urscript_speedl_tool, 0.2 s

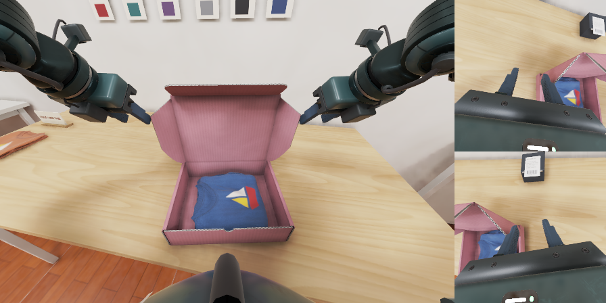R 211 160 335, -11 76 64, 99 0 16, 49. L -215 154 324, 9 76 64, 99 0 -14, 48. Base. Head 0 38. Camera 1190, 0 62 79, 100 0 0

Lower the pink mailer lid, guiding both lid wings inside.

speedl(in_tool([-0.001, -0.009, 0.002, -0.15, -0.01, 0.14]), a=5) # right
rq_move(143) # right
speedl(in_tool([-0.002, 0.008, 0.006, 0.12, -0.04, -0.15]), a=5) # left
rq_move(145) # left
set_base([0.000, 0.000, 0.00])
set_head([0.00, 0.00])
